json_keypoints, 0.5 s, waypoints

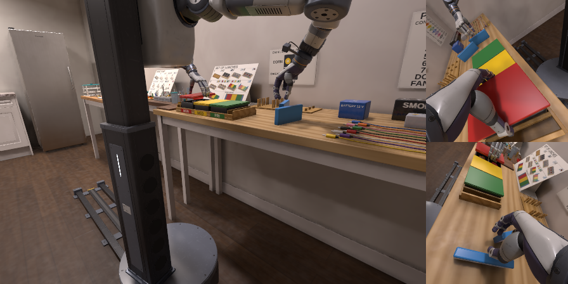R 395 -364 969, -14 4 -99, 52 86 -4, 34, tips 15 22 124, 24 71 126, 7 72 125, -10 41 66, -22 39 59. L 459 156 953, -9 -2 -100, 18 98 -4, 96, tips 15 19 119, 21 -113 120, 4 -113 122, -12 -113 119, -28 -105 102. Base. Camera -541 -670 1069, 77 56 -30, 58 -82 -4
{"right": {"points": [411.9, -368.9, 1087.5, 381.3, -387.5, 969.8, 409.3, -341.1, 967.6], "thumb": [15.3, 22.3, 124.2], "index": [24.0, 71.4, 125.9], "middle": [6.7, 71.6, 125.4], "ring": [-9.7, 40.5, 66.2], "little": [-21.6, 39.3, 59.2]}, "left": {"points": [470.2, 158.4, 1072.9, 469.5, 212.9, 951.2, 449.0, 98.8, 955.6], "thumb": [15.2, 19.1, 119.3], "index": [20.9, -113.5, 120.0], "middle": [4.4, -112.5, 122.2], "ring": [-12.0, -112.7, 118.8], "little": [-27.9, -105.4, 101.6]}, "base": [0.0, 0.0, 0.000]}

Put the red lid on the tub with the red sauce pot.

{"right": {"points": [386.0, -402.3, 1084.1, 377.2, -428.2, 964.1, 395.5, -376.8, 964.1], "thumb": [15.4, 22.3, 124.2], "ring": [-9.7, 40.6, 66.4], "little": [-21.4, 39.3, 59.2]}, "left": {"points": [470.5, 158.6, 1072.9, 469.8, 213.1, 951.3, 449.3, 99.0, 955.6], "thumb": [14.2, 12.4, 121.2], "index": [21.2, -105.8, 122.8], "middle": [5.1, -107.7, 123.2], "ring": [-11.4, -110.6, 119.7], "little": [-27.9, -105.5, 101.9]}, "base": [0.0, 0.1, 0.000]}
